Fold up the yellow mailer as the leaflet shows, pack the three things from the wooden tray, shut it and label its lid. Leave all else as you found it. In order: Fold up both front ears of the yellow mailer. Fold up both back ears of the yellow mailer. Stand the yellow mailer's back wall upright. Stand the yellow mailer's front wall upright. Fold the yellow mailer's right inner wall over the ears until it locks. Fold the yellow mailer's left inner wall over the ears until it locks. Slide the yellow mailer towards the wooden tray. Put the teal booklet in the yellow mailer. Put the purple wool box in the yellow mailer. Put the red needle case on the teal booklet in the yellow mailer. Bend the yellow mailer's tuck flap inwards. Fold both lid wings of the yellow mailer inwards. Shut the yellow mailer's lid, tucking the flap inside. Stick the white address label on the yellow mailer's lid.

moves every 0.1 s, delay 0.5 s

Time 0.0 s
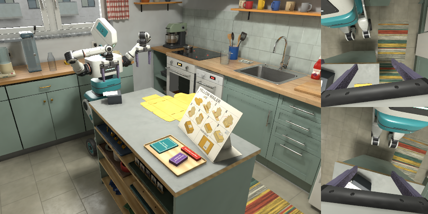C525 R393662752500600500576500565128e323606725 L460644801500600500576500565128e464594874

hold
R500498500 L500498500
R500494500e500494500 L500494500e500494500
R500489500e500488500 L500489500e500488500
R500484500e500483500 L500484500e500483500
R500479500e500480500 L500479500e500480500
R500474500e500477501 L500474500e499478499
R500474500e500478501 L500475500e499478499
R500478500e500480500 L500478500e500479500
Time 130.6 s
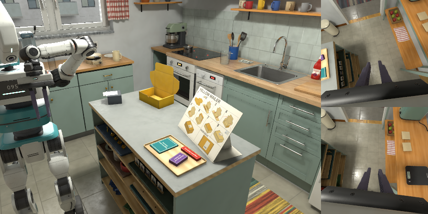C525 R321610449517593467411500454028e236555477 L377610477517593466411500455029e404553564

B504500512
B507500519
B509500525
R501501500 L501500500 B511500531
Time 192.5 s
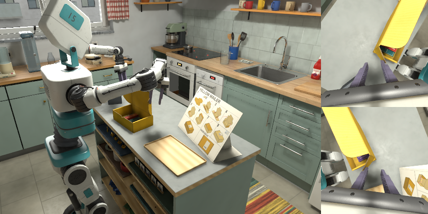C525 R487648599487598515597510520048e482582514 L435649660513598484462490408048e353582686

R497502506502499498500 L505502496501501497500
R494504499503501496500 L498502494503499496500
R487506490507502493500e501493472 L488505488506498492500
R479509482510503490500e500492460 L479508482509497489500
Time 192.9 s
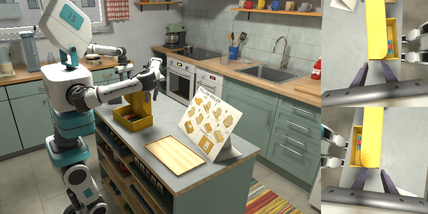C525 R482648607485597518577500563048e482584520 L443648654515597482424500435048e360582685

R474512479507502492500 L475512478507498491500
R475514480504498497507 L476514479502502495508
R482517483502481501500 L480518485498519498500
R487519485501464504508 L483519489496535499500e482517505
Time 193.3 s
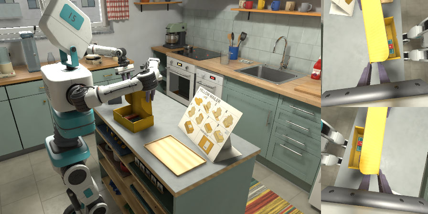C525 R479649607491597523577492564023e482583516 L442649651521597487424508436022e357582685

R490521486502462504500 L486518492496537498500
R491521488503469504500 L488518492496531497500
R489525488501480503500 L488521491497520498500
R489526490500488502500 L491521492499511499500
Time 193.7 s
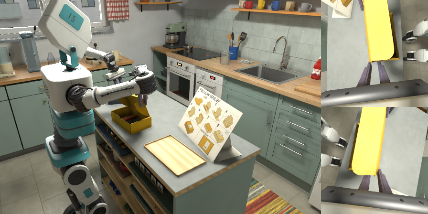C525 R469654599496595532569480569025e482584503 L432655643530595490419519445029e347585687

R492520493 L494515494
R496512497
L500501499
L500500500500500500500
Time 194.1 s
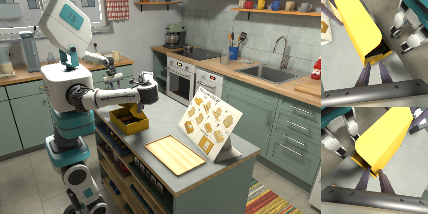C525 R465661594478593531533477591033e484593498 L426663640525593473404521484030e341592689

hold
R501502499498501500500 L501498502500499500500
R511491497497506499500 L502487509500493501500
R520477495496512499510 L505477518500488503489
